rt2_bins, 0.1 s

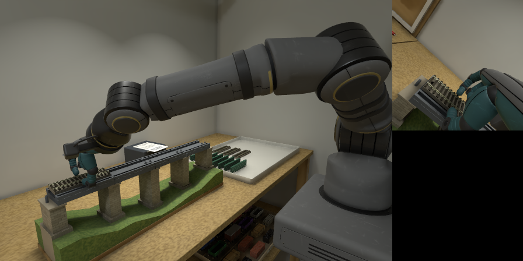R 470 439 981, 25 7 -97, 97 -3 25, 14, tips 14 20 91, 15 58 92, 5 34 53. Base. Camera 6 622 1181, 64 -74 -23, -76 -65 -1

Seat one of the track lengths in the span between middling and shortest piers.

0 127 128 128 128 128 128 254 128 128 128 128 128 128 128 128 128 128 128 128
